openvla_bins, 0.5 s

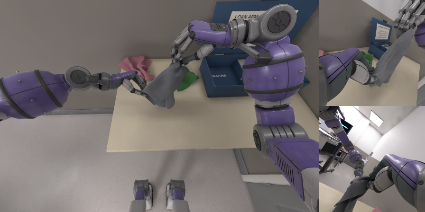R 52 -135 351, -63 38 68, -77 -33 -54, 1, tips 16 35 124, 21 50 126, 6 52 126, -13 47 122. L -52 -53 471, 72 59 37, -46 81 -37, 0, tips 16 -38 125, 22 -50 126, 7 -49 126, -12 -47 122. Base. Head 0 60. Camera 1286, 0 -50 -87

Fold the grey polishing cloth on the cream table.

123 146 137 126 158 133 0 128 128 128 128 128 128 128 128 128 128 128 128 97 129 116 169 104 156 0 128 128 128 128 128 128 128 128 128 128 128 128 128 128 128 128 128
